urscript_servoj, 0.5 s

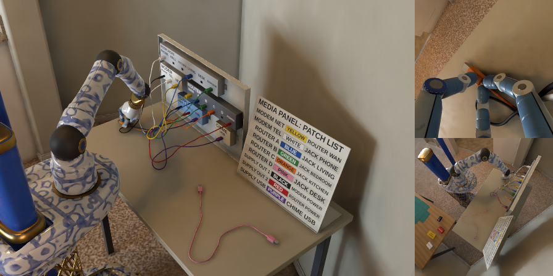R joints -22 63 -2 80 -127 -38 -113, 558 322 795, -2 50 -86, 2 -86 -50, 8, tips 0 -19 147, 8 3 144, -9 3 144. Torso joints 571. Base. Camera -570 -1078 2030, 62 50 -60, 63 -78 0
servoj([-0.3897, 1.1027, -0.0279, 1.4005, -2.2146, -0.6664, -1.9744])
rq_move(240)
set_thumb([0.000, -0.019, 0.147])
set_index([0.008, 0.003, 0.144])
set_middle([-0.009, 0.003, 0.144])
set_torso([0.571])
set_base([0.000, 0.000, 0.0000])

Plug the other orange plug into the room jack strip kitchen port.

rq_move(255)
set_index([-0.005, -0.003, 0.135])
set_middle([0.005, -0.003, 0.136])
set_base([0.000, 0.000, -0.0002])
